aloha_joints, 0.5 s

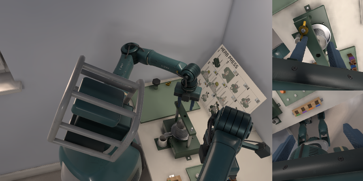R joints 157 31 -112 94 -34 103 -122, 327 -132 511, 0 0 -100, 0 -100 0, 110. L joints 90 76 -82 117 -87 96 -73, 385 341 213, 1 -1 -100, 91 -41 1, 45. Torso joints 409. Base. Camera 121 -436 1151, 3 69 -73, 100 -6 -1
[1.565, 1.323, -1.439, 2.044, -1.519, 1.670, -1.272, 0.41, 2.736, 0.536, -1.960, 1.639, -0.592, 1.803, -2.124, 1.00, 0.409, 0.000, 0.000, 0.000]

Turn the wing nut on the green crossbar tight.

[1.549, 1.433, -1.430, 2.062, -1.517, 1.665, -1.362, 0.42, 2.737, 0.540, -1.960, 1.642, -0.593, 1.803, -2.124, 1.00, 0.409, 0.000, 0.000, 0.000]
